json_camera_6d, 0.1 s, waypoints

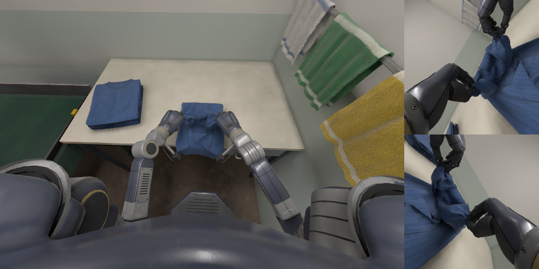R 92 -58 643, 2 -17 98, -56 -82 -13, 0, tips 16 44 122, 22 58 126, 4 58 125, -13 52 122, -28 54 109. L -107 -64 646, 3 -17 98, -60 78 15, 0, tips 15 -45 122, 20 -59 126, 4 -55 125, -13 -50 122, -28 -53 109. Base. Head 3 60. Camera 1448, 0 -50 -87
{"right": {"position": [0.092, -0.058, 0.643], "rotation": [-0.829, 0.548, 0.112, -0.559, -0.818, -0.133], "gripper": 0.000, "thumb": [0.016, 0.044, 0.122], "index": [0.022, 0.058, 0.126], "middle": [0.004, 0.058, 0.125], "ring": [-0.013, 0.052, 0.122], "little": [-0.028, 0.054, 0.109]}, "left": {"position": [-0.107, -0.064, 0.646], "rotation": [0.797, 0.599, 0.082, -0.604, 0.782, 0.154], "gripper": 0.000, "thumb": [0.015, -0.045, 0.122], "index": [0.020, -0.059, 0.126], "middle": [0.004, -0.055, 0.125], "ring": [-0.013, -0.050, 0.122], "little": [-0.028, -0.053, 0.109]}, "base": [0.000, 0.000, 0.000], "head": [0.049, 1.050]}

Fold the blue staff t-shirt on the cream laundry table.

{"right": {"position": [0.092, -0.038, 0.649], "rotation": [-0.827, 0.554, 0.094, -0.562, -0.819, -0.113], "gripper": 0.000, "thumb": [0.018, 0.064, 0.112], "index": [0.020, 0.042, 0.119], "middle": [0.004, 0.050, 0.121], "ring": [-0.013, 0.052, 0.122], "little": [-0.028, 0.054, 0.109]}, "left": {"position": [-0.107, -0.043, 0.654], "rotation": [0.796, 0.601, 0.071, -0.605, 0.786, 0.129], "gripper": 0.000, "thumb": [0.019, -0.067, 0.111], "index": [0.020, -0.040, 0.119], "middle": [0.004, -0.048, 0.121], "ring": [-0.013, -0.051, 0.122], "little": [-0.027, -0.054, 0.109]}, "base": [0.001, 0.000, 0.000], "head": [0.054, 1.050]}
